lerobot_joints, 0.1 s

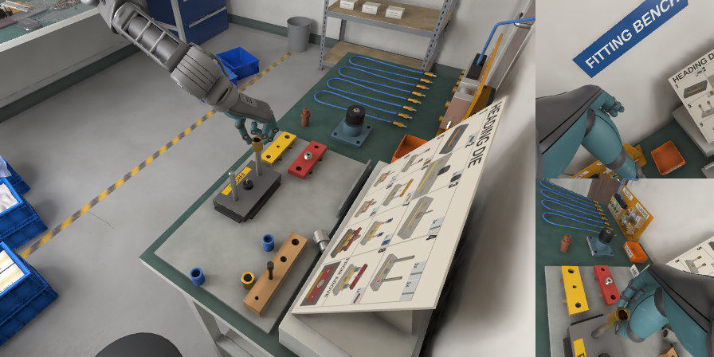R joints -52 15 26 126 -115 63 113, 210 -341 162, 0 1 -100, 71 70 1, 19, tips 16 30 124, 24 64 126, 7 65 125, -10 43 55. L joints 92 16 -85 112 57 -97 92, 456 -57 497, 0 0 -100, -100 0 0, 96, tips 15 12 123, 21 -106 124, 4 -106 125, -13 -107 122. Torso joints 628. Camera 571 -803 658, -39 55 -74, 83 56 -3
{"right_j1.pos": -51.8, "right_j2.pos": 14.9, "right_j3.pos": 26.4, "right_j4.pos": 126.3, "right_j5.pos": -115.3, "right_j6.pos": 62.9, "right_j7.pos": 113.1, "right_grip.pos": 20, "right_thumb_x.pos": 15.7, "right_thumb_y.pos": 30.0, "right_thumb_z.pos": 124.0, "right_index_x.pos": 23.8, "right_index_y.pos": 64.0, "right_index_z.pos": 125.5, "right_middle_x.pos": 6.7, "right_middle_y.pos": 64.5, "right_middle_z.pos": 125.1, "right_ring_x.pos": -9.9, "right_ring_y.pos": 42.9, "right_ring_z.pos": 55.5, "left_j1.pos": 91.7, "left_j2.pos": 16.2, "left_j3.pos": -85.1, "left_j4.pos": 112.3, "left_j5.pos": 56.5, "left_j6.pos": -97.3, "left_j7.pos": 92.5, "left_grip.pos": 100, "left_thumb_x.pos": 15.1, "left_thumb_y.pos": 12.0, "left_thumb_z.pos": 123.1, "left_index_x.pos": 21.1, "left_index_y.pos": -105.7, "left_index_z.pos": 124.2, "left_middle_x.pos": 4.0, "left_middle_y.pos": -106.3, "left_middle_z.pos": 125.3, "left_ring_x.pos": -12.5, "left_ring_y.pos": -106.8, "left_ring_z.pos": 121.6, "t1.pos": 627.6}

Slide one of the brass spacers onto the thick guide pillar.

{"right_j1.pos": -50.8, "right_j2.pos": 14.6, "right_j3.pos": 24.8, "right_j4.pos": 123.4, "right_j5.pos": -115.8, "right_j6.pos": 61.5, "right_j7.pos": 111.2, "right_grip.pos": 4, "right_thumb_x.pos": 16.6, "right_thumb_y.pos": 45.7, "right_thumb_z.pos": 119.1, "right_index_x.pos": 22.4, "right_index_y.pos": 55.8, "right_index_z.pos": 123.3, "right_middle_x.pos": 6.4, "right_middle_y.pos": 56.6, "right_middle_z.pos": 122.2, "right_ring_x.pos": -9.8, "right_ring_y.pos": 42.3, "right_ring_z.pos": 56.0, "left_j1.pos": 91.7, "left_j2.pos": 16.2, "left_j3.pos": -85.1, "left_j4.pos": 112.3, "left_j5.pos": 56.5, "left_j6.pos": -97.3, "left_j7.pos": 92.5, "left_grip.pos": 100, "left_thumb_x.pos": 15.1, "left_thumb_y.pos": 12.0, "left_thumb_z.pos": 123.1, "left_index_x.pos": 21.1, "left_index_y.pos": -105.7, "left_index_z.pos": 124.2, "left_middle_x.pos": 4.0, "left_middle_y.pos": -106.3, "left_middle_z.pos": 125.3, "left_ring_x.pos": -12.5, "left_ring_y.pos": -106.8, "left_ring_z.pos": 121.6, "t1.pos": 627.6}
